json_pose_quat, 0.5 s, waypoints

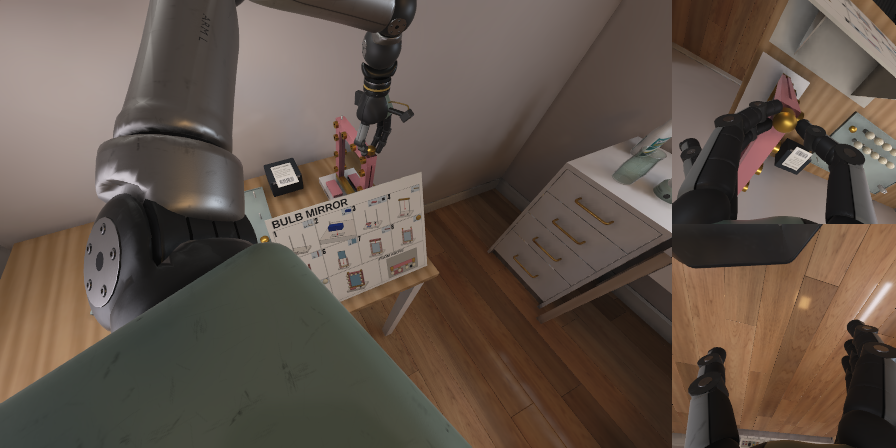R 92 -351 371, 0 -12 -99, 100 4 -1, 126, tips 0 -79 143, 23 77 145, 0 78 144, -23 78 145. L 559 439 1057, 0 0 -100, -99 -16 0, 26, tips 0 23 145, 23 -11 147, 0 -21 147, -23 -102 130. Base. Head 49 53. Camera 103 57 1486, 40 45 -80, 75 -66 0
{"right": {"position": [0.092, -0.351, 0.371], "rotation": [0.040, 0.693, 0.718, -0.043], "gripper": 0.126, "thumb": [0.000, -0.079, 0.143], "index": [0.023, 0.077, 0.145], "middle": [0.000, 0.078, 0.144], "ring": [-0.023, 0.078, 0.145]}, "left": {"position": [0.559, 0.439, 1.057], "rotation": [0.001, -0.761, 0.649, 0.000], "gripper": 0.026, "thumb": [0.000, 0.023, 0.145], "index": [0.023, -0.011, 0.147], "middle": [0.000, -0.021, 0.147], "ring": [-0.023, -0.102, 0.130]}, "base": [0.000, 0.000, 0.000], "head": [0.849, 0.921]}

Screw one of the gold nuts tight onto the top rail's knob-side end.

{"right": {"position": [0.092, -0.351, 0.370], "rotation": [0.041, 0.693, 0.718, -0.043], "thumb": [0.000, -0.080, 0.143]}, "left": {"position": [0.566, 0.435, 1.057], "rotation": [0.003, -0.302, 0.953, 0.002], "gripper": 0.007, "thumb": [0.000, 0.010, 0.141], "index": [0.023, -0.003, 0.143], "middle": [0.000, -0.012, 0.144], "ring": [-0.023, -0.092, 0.138]}, "head": [0.847, 0.921]}
